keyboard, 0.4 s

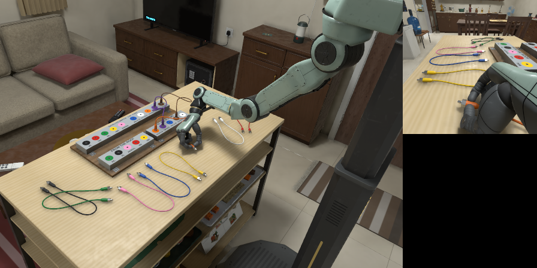R 42 915 1163, 28 83 -48, -84 -3 -55, 0, tips 23 41 128, 25 66 130, 8 52 79, -13 50 71. Base. Camera 931, 5 58 81, 100 -9 0

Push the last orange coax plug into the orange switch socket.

> r7 thumb 0 -1 0 index 0 1 0 middle 0 2 -2 ring 0 1 -4
